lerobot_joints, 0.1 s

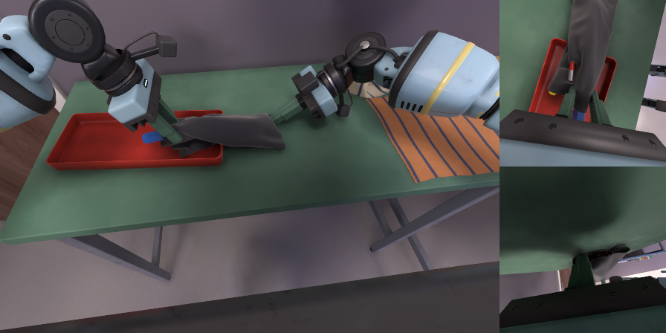R joints 112 42 -87 80 -44 60 -75, 579 -113 19, -9 81 -57, -99 -11 1, 0. L joints 113 36 -72 99 93 -85 -27, 532 100 57, 0 -36 -93, -100 -2 1, 26. Torso joints 313. Base. Head -7 56. Camera 214 -9 381, 55 -7 -83, -12 -99 0
{"right_j1.pos": 112.0, "right_j2.pos": 41.7, "right_j3.pos": -87.5, "right_j4.pos": 80.5, "right_j5.pos": -44.5, "right_j6.pos": 60.0, "right_j7.pos": -75.1, "right_grip.pos": 0, "left_j1.pos": 112.8, "left_j2.pos": 35.9, "left_j3.pos": -71.6, "left_j4.pos": 99.4, "left_j5.pos": 93.4, "left_j6.pos": -84.7, "left_j7.pos": -26.9, "left_grip.pos": 23, "t1.pos": 313.0, "forward.pos": 0.0, "left.pos": 0.0, "turn_left.pos": 0.0, "pan.pos": -6.9, "tilt.pos": 56.1}

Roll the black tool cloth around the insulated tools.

{"right_j1.pos": 112.0, "right_j2.pos": 41.9, "right_j3.pos": -87.5, "right_j4.pos": 80.8, "right_j5.pos": -44.5, "right_j6.pos": 59.9, "right_j7.pos": -75.0, "right_grip.pos": 11, "left_j1.pos": 112.8, "left_j2.pos": 35.9, "left_j3.pos": -71.6, "left_j4.pos": 99.5, "left_j5.pos": 93.4, "left_j6.pos": -84.7, "left_j7.pos": -26.9, "left_grip.pos": 18, "t1.pos": 313.0, "forward.pos": 0.1, "left.pos": 0.0, "turn_left.pos": 0.0, "pan.pos": -6.9, "tilt.pos": 56.1}
